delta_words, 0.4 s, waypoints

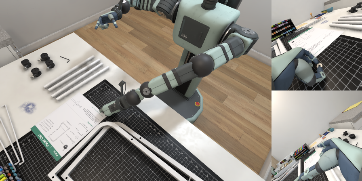R -133 464 709, 10 7 -99, -99 5 -10, 60, tips 13 -11 103, 13 88 104, 5 37 66, -9 34 57. L -128 726 403, -26 88 40, 85 1 53, 5, tips 15 -26 90, 15 -49 92, 5 -36 56, -9 -34 51. Camera 724, 2 81 58, 100 -3 0

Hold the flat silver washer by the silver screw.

R right 3 down 3 near 9 tipaway 1 ccw 2 tipleft 3 close 13t500510501i500489501m500500497r500500499 L up 6 close 5t500497499i501504499m500499498r500500499
